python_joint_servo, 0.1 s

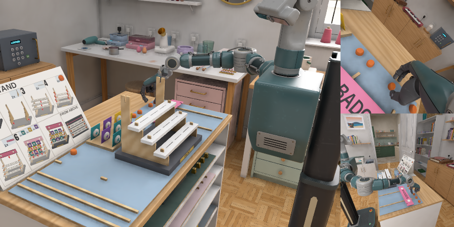R joints 87 54 -96 68 91 -46 -1, 686 -333 47, -1 -1 -100, 97 26 -1, 30, tips 15 24 124, 24 69 126, 6 70 125, -10 40 66, -22 39 59. Torso joints 621. Base. Camera -57 938 624, 41 -82 -40, -89 -46 4
arm.servo_j([1.523, 0.942, -1.668, 1.192, 1.596, -0.799, -0.013])
arm.gripper.move(0.030)
arm.move_thumb(0.015, 0.024, 0.124)
arm.move_index(0.024, 0.069, 0.126)
arm.move_middle(0.006, 0.070, 0.125)
arm.move_ring(-0.010, 0.040, 0.066)
arm.move_little(-0.022, 0.039, 0.059)
torso.move(0.621)
base.move(0.000, 0.000, 0.000)

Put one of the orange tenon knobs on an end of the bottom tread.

arm.servo_j([1.514, 0.940, -1.667, 1.190, 1.594, -0.790, -0.013])
arm.move_index(0.023, 0.069, 0.125)
arm.move_little(-0.021, 0.039, 0.059)
